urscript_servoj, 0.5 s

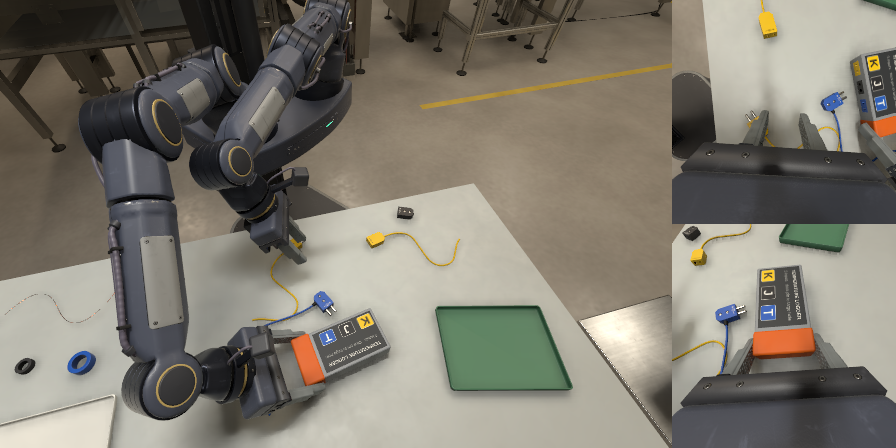R joints 41 59 -5 47 35 78 61, 566 -473 19, 33 64 -70, 89 -46 0, 79. L joints -61 99 17 12 130 -92 112, 422 -329 57, 34 23 -91, 69 -72 8, 44. Torso joints 476. Camera 705 -552 575, -40 47 -79, 78 63 -2
servoj([0.7196, 1.0215, -0.0884, 0.8202, 0.6036, 1.3541, 1.0726]) # right
rq_move(73) # right
servoj([-1.0675, 1.7315, 0.2948, 0.2147, 2.2677, -1.6027, 1.9549]) # left
rq_move(154) # left
set_torso([0.476])

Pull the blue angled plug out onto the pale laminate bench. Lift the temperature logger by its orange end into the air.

servoj([0.7197, 1.0227, -0.0886, 0.8185, 0.6035, 1.3553, 1.0741]) # right
rq_move(96) # right
servoj([-1.0169, 1.6772, 0.3897, 0.3068, 2.3675, -1.6868, 2.3382]) # left
